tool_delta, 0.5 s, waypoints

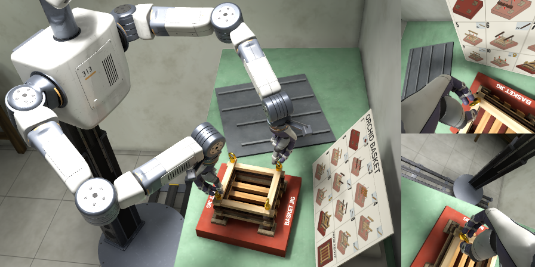R -79 1007 769, 45 88 -16, -77 47 43, 15, tips 15 33 124, 24 62 125, 6 63 125, -10 41 59, -22 41 53. L 119 1007 873, -37 88 -28, -61 -46 -64, 16, tips 16 -30 125, 24 -62 125, 6 -61 124, -10 -41 59, -22 -40 54. Base. Camera 1198, -9 70 71, 99 12 0

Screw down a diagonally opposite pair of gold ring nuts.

R499487489490438383503t500497500i500500500m500500500r500499505l501499504 L500513490491562383502t499501500i500499500m500497501r499500505l501502503 B500500500
